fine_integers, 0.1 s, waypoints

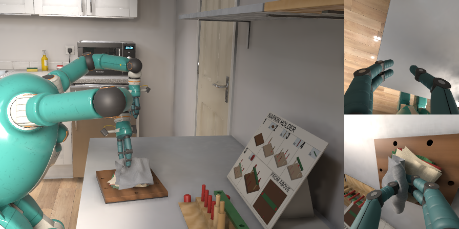R 402 -236 87, 9 -39 -92, -19 90 -40, 0, tips 0 -6 146, 12 10 147, -12 9 147. L 471 290 144, -1 0 -100, 26 -97 -1, 34, tips 0 26 146, 12 -25 147, -12 -25 146. Base. Camera 305 -1546 559, 19 96 -22, 98 -18 3
40228,-23593,8669,-3189,30137,-6211,0,0,-568,14638,1151,974,14695,-1152,940,14743,47117,28963,14429,-31101,-4117,137,3387,0,2599,14555,1152,-2493,14669,-1151,-2502,14627,0,0,0

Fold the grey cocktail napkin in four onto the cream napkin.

39878,-22157,7879,-3194,30140,-6233,0,0,1413,13589,1151,-520,14040,-1151,-668,13975,47127,28978,14412,-31079,-4028,31,3475,0,2629,14526,1151,-2473,14679,-1151,-2518,14624,0,48,0
